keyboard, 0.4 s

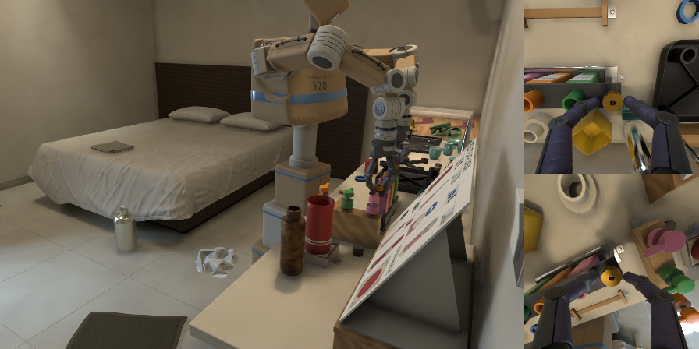R 362 390 1021, 0 100 0, -86 0 -51, 35, tips 0 -26 146, 0 26 147. L 493 391 1239, 0 100 0, 48 0 88, 35, tips 0 26 146, 0 -25 146. Base. Camera 544, 0 33 94, 100 -1 0

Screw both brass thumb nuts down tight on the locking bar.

R> q48 x9 thumb 0 3 0 index 0 -5 0 L> w1 q48 x9 thumb 0 -5 0 index 0 4 0
